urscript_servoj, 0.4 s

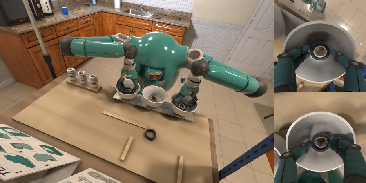R joints 110 59 -63 136 105 -93 -159, 315 -99 965, 0 0 -100, -15 -99 0, 45, tips 0 -30 145, 12 31 146, -12 32 146. L joints 81 78 -36 140 -75 103 -163, 327 219 959, 0 1 -100, -41 91 1, 54, tips 0 37 145, 12 -35 146, -12 -35 146. Torso joints 417. Base. Camera 878 64 1462, -74 -14 -65, -26 96 9
servoj([1.9135, 1.0384, -1.0994, 2.3799, 1.8344, -1.6228, -2.7726]) # right
rq_move(164) # right
set_thumb([0.000, -0.030, 0.145]) # right
set_index([0.012, 0.031, 0.146]) # right
set_middle([-0.012, 0.032, 0.146]) # right
servoj([1.4180, 1.3631, -0.6224, 2.4475, -1.3130, 1.7983, -2.8442]) # left
rq_move(145) # left
set_thumb([0.000, 0.037, 0.145]) # left
set_index([0.012, -0.035, 0.146]) # left
set_middle([-0.012, -0.035, 0.146]) # left
set_torso([0.417])
set_base([0.000, 0.000, 0.0000])

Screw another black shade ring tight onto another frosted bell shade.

servoj([1.9061, 1.0375, -1.1094, 2.3838, 1.8190, -1.6163, -2.7196]) # right
rq_move(194) # right
set_thumb([0.000, -0.012, 0.139]) # right
set_index([0.012, 0.015, 0.143]) # right
set_middle([-0.012, 0.016, 0.143]) # right
servoj([1.4216, 1.3637, -0.6266, 2.4454, -1.3130, 1.7968, -2.7933]) # left
rq_move(144) # left
set_thumb([0.000, 0.036, 0.145]) # left
set_base([0.000, 0.000, 0.0001])
